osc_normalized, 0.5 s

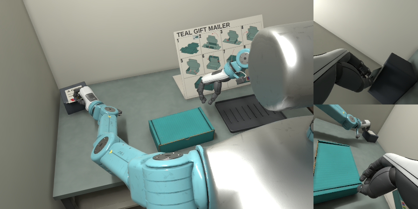R 565 42 965, -18 18 -97, 51 86 7, 9, tips 15 35 124, 21 58 125, 4 59 125. L 698 558 938, 51 64 -58, -60 -22 -77, 0, tips 15 -41 123, 22 -54 126, 4 -52 124. Base. Camera -204 261 1666, 74 -2 -67, -10 -99 -7

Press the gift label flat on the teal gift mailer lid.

[-0.002, -0.002, 0.001, 0.000, 0.000, 0.000, 0.83, 0.000, 0.000, 0.000, 0.000, 0.000, 0.000, 0.000, 0.000, 0.000, -0.137, -0.051, 0.248, -0.013, 0.037, 0.002, 1.00, 0.001, 0.037, 0.015, 0.002, -0.017, 0.010, 0.000, 0.000, 0.000, 0.000, 0.000, 0.000]
